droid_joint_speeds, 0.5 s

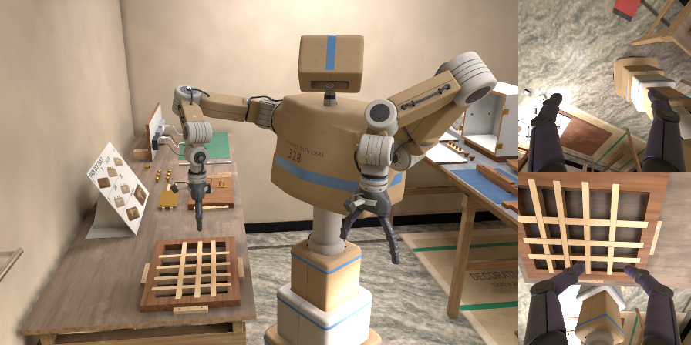R joints 107 34 -115 114 -71 6 -68, 356 -249 161, 0 -1 -100, -57 -82 0, 59, tips 0 -38 146, 0 38 146. L joints -11 140 16 129 -53 35 -116, 285 376 309, 0 0 -100, 0 -100 0, 126, tips 0 75 146, 0 -74 147. Torso joints 573. Base. Camera 1084 942 849, -60 -72 -35, -77 64 -1

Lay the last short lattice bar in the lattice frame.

done
